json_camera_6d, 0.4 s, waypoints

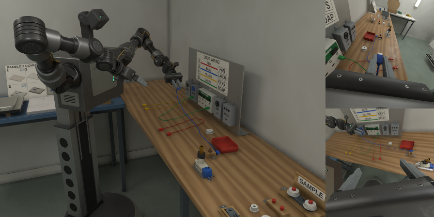R -126 -128 1377, 54 35 76, 72 27 -64, 110. L 97 -136 1862, 28 67 -69, -95 11 -28, 17. Base. Camera 1568, -2 -94 -35
{"right": {"position": [-0.126, -0.128, 1.377], "rotation": [0.432, -0.895, 0.107, 0.722, 0.272, -0.637], "gripper": 0.110}, "left": {"position": [0.097, -0.136, 1.862], "rotation": [0.110, -0.738, -0.666, -0.954, 0.108, -0.278], "gripper": 0.017}, "base": [0.000, 0.000, 0.000]}

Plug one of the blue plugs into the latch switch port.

{"right": {"position": [-0.126, -0.128, 1.377], "rotation": [0.432, -0.895, 0.107, 0.721, 0.272, -0.637], "gripper": 0.110}, "left": {"position": [0.079, -0.160, 1.988], "rotation": [0.320, -0.796, -0.513, -0.737, 0.131, -0.663], "gripper": 0.000}, "base": [0.000, 0.000, 0.001]}
